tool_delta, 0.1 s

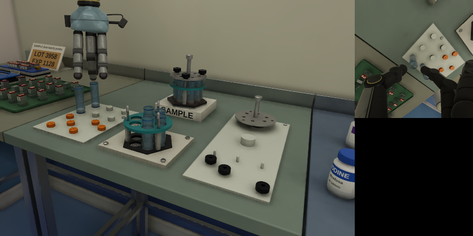R -240 177 784, 1 100 -6, 24 -6 -97, 33, tips 0 -29 176, 30 122 159, 0 27 178, -30 123 159. Camera 295, 2 37 93, 100 -4 0

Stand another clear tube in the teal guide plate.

R499501507500500500499t500500500i500503497m500500500r500503498
